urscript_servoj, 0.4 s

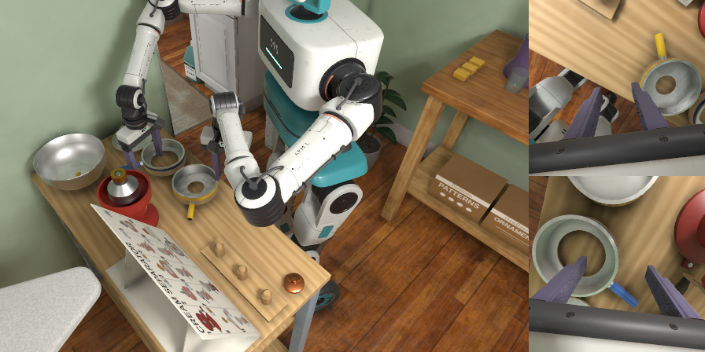R joints 93 24 -126 81 -80 57 107, 505 -160 60, 0 0 -100, 80 60 0, 99. L joints 73 26 -91 125 -107 92 -22, 300 59 140, 0 0 -100, 86 -51 0, 50. Torso joints 393. Base. Camera 512 805 1001, -27 -61 -74, -93 37 3
servoj([1.6273, 0.4118, -2.2002, 1.4133, -1.3981, 0.9863, 1.8610]) # right
rq_move(58) # right
servoj([1.2781, 0.4539, -1.5861, 2.1768, -1.8718, 1.6025, -0.3870]) # left
rq_move(156) # left
set_torso([0.393])
set_base([0.000, 0.000, 0.0000])

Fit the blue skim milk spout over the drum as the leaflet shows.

servoj([1.5601, 0.3859, -2.2087, 1.3534, -1.4187, 0.9472, 1.8483]) # right
rq_move(192) # right
set_base([0.000, 0.000, 0.0005])
